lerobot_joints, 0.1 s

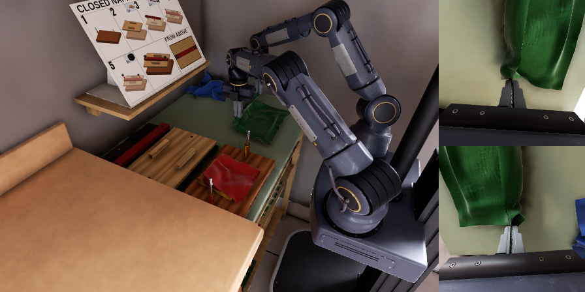R joints -17 43 -46 78 6 64 -111, 527 -348 81, -5 -7 -100, 100 1 -5, 2. L joints -33 66 7 50 -22 79 -46, 531 -122 81, -5 0 -100, -100 0 5, 2. Torso joints 438. Base. Camera 161 797 680, 35 -71 -61, -89 -45 1
{"right_j1.pos": -17.3, "right_j2.pos": 42.5, "right_j3.pos": -45.9, "right_j4.pos": 78.0, "right_j5.pos": 5.7, "right_j6.pos": 63.9, "right_j7.pos": -110.7, "right_grip.pos": 2, "left_j1.pos": -32.7, "left_j2.pos": 66.3, "left_j3.pos": 7.4, "left_j4.pos": 50.0, "left_j5.pos": -21.6, "left_j6.pos": 79.3, "left_j7.pos": -46.3, "left_grip.pos": 2, "t1.pos": 437.5, "forward.pos": 0.0, "left.pos": 0.0, "turn_left.pos": 0.0}

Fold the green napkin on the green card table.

{"right_j1.pos": -15.3, "right_j2.pos": 45.4, "right_j3.pos": -44.5, "right_j4.pos": 75.1, "right_j5.pos": 6.8, "right_j6.pos": 63.2, "right_j7.pos": -110.5, "right_grip.pos": 1, "left_j1.pos": -31.7, "left_j2.pos": 69.7, "left_j3.pos": 7.1, "left_j4.pos": 45.6, "left_j5.pos": -22.0, "left_j6.pos": 79.8, "left_j7.pos": -48.0, "left_grip.pos": 1, "t1.pos": 437.6, "forward.pos": 0.0, "left.pos": 0.0, "turn_left.pos": 0.0}
